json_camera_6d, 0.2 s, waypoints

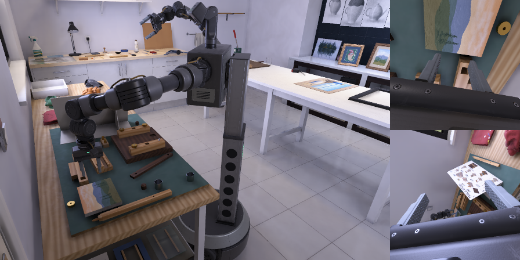R -335 -656 1691, -74 64 -20, 14 44 89, 110. L -438 175 1086, -2 90 44, -89 18 -41, 54. Base. Camera 736, 1 -90 -43
{"right": {"position": [-0.335, -0.656, 1.691], "rotation": [-0.656, -0.627, 0.420, 0.144, 0.442, 0.885], "gripper": 0.110}, "left": {"position": [-0.438, 0.175, 1.086], "rotation": [0.449, 0.401, -0.798, -0.893, 0.185, -0.410], "gripper": 0.054}, "base": [0.000, 0.000, 0.000]}

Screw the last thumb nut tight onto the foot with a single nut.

{"right": {"position": [-0.335, -0.656, 1.691], "rotation": [-0.656, -0.627, 0.420, 0.144, 0.442, 0.885], "gripper": 0.110}, "left": {"position": [-0.450, 0.187, 1.067], "rotation": [0.734, 0.305, -0.607, -0.679, 0.306, -0.667], "gripper": 0.054}, "base": [0.000, 0.000, 0.000]}
